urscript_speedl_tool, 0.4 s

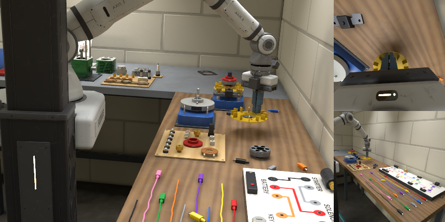R 321 401 1422, 1 100 0, 77 0 -64, 2. Base. Camera 473, 1 28 96, 100 -4 0

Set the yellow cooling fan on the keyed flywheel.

speedl(in_tool([0.010, -0.208, -0.110, 0.00, -0.01, 0.17]), a=5)
rq_move(255)
set_base([0.000, 0.000, 0.000])
